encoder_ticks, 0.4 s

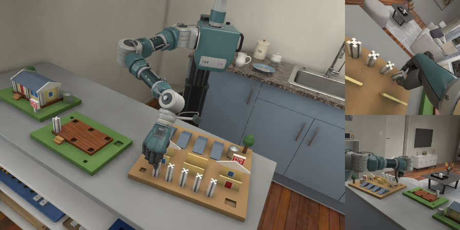R joints 83 42 -95 81 51 -64 71, 686 -221 936, 0 0 -100, 94 -34 0, 7, tips 15 29 125, 16 60 126, 7 43 74, -10 40 66, -22 39 59. Torso joints 724. Base. Camera 1323 -265 1538, -85 9 -53, 1 99 15
2994,2530,968,2971,2624,1324,2853,7,15,29,125,16,60,126,7,43,74,-10,40,66,-22,39,59,724,0,0,2048

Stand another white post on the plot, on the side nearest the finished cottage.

2998,2531,970,2974,2627,1319,2851,0,16,35,123,17,56,125,7,43,71,-10,41,63,-21,39,57,724,0,0,2048
